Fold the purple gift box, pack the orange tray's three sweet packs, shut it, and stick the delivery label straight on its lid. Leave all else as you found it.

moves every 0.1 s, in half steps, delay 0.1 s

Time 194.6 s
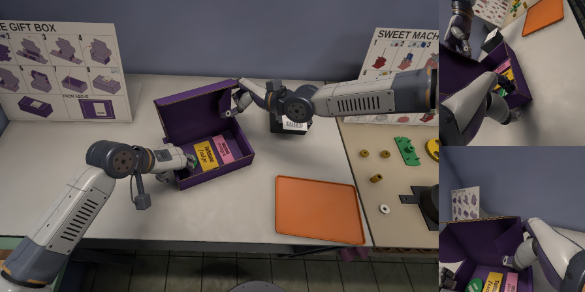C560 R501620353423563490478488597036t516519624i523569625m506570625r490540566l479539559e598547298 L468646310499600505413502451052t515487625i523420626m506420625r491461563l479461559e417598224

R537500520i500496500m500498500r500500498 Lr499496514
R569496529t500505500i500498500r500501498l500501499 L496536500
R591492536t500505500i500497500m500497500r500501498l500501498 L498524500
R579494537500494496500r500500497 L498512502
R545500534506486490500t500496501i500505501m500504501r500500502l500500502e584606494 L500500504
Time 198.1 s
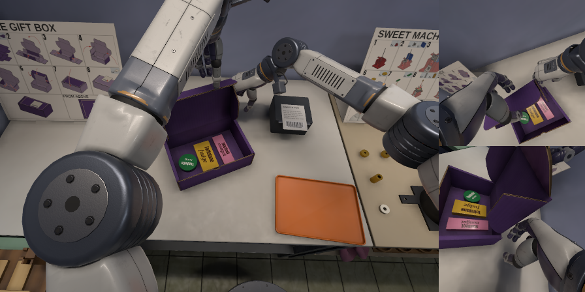C560 R515635363499600493402500518034t515523625i523571626m506571626r490541566l479539559e590580301 L492590349511596473536471411052t515487625i524420625m506420625r490460566l479461559e466556264

hold
hold
hold
R500506500500502500500t500490500i500510500m500510500 L499518512
R498514498t500485500i500514500m500515500 L499534522
R496522496t500487500 L501538516
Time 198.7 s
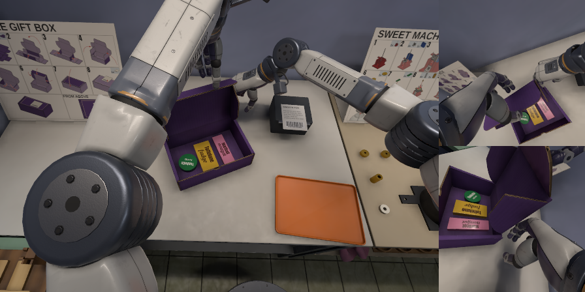C560 R515635362499600493402500519043t515518625i523576626m506576626r490541566l479539559e591580301 L492592350511596473536471411052t515487625i523420625m506420625r490460566l479461559e469557265

R490524494 L504534500
R482526489 L504538488
R477526483 L503546486t502498500e468520497
R477524477 L503550486e468520493
R477522473e508498498 L507546486t502494500i500502500m500502500r500500499
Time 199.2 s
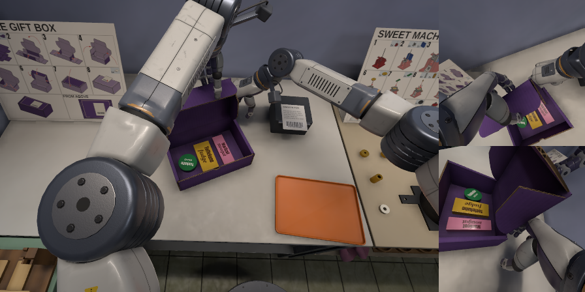C560 R513641361498600493402500519062t515508625i523585626m506586626r490541566l479539559e590583301 L493601349510596473536471411057t513491624i524420625m506419625r490460566l479461559e465561265

R485514475 L513542469t502488499i500505500m500505499r500500497l500500498
R493504478 L522540449504500502500t501487499i500505500
L522538441516500507500t502496500i500498500m500498500r500500501l500500501
L520538447529498513500m500496501
L518544455535498513500t503498500r500500503
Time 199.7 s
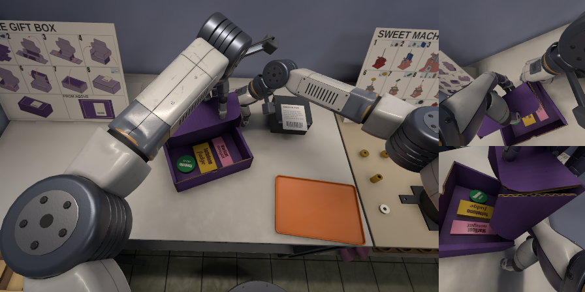C560 R510643355499600493402500519062t515508625i523585626m506586626r490541566l479539559e592583301 L497609340508597478536476410050t513488624i524424625m506423624r490460563l479461558e454566261

L518546459535500513500t503496500
L516546463532500511500t503494500r499500504e465514481
L513544469530500511500t502492500
L509536476526500509500r499500505
Ri501500500 L507532482522500507500t501492500
